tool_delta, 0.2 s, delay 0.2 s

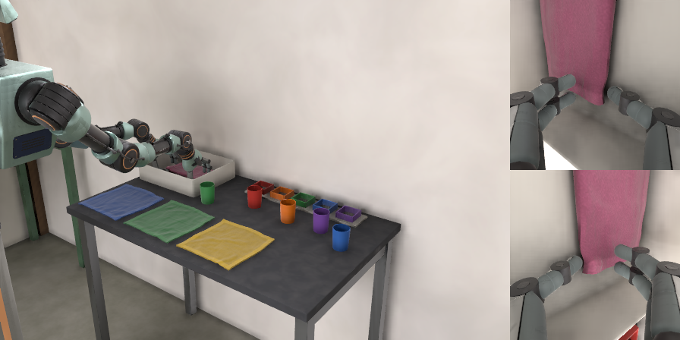R -216 813 1900, 27 83 49, 51 -56 66, 37, tips 0 -24 143, 12 31 146, -12 31 147. L -362 814 2011, 41 83 39, -50 56 -66, 37, tips 0 23 143, 12 -30 146, -12 -31 146. Base. Camera 844, 0 38 92, 100 1 0

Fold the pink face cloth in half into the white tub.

R501495504501500500525t500475502i500501500m500500500 L500505504499500500524t500524503i500499500m500500500 B500500500
